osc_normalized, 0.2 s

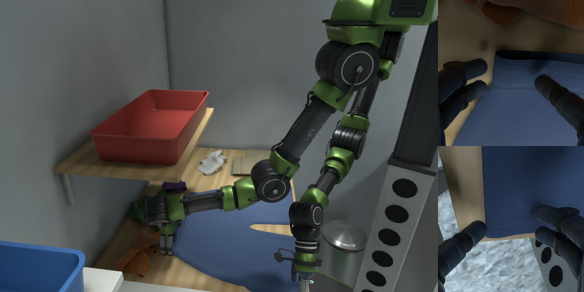R 58 384 37, 4 -6 -100, 53 -84 8, 45, tips 0 -32 145, 12 30 146, -12 30 146. L 490 500 36, 4 -6 -100, 48 -88 7, 44, tips 0 31 145, 12 -30 147, -12 -30 147. Base. Camera -132 1030 806, 55 -72 -43, -79 -61 0

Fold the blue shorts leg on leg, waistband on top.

[-0.002, 0.007, 0.001, 0.000, 0.000, 0.000, 0.28, 0.000, 0.000, 0.000, 0.000, 0.000, 0.000, 0.000, 0.000, 0.000, 0.000, 0.000, 0.000, 0.000, 0.000, 0.000, 0.29, 0.000, 0.000, 0.000, 0.000, 0.000, 0.000, 0.000, 0.000, 0.000, 0.000, 0.000, 0.000]
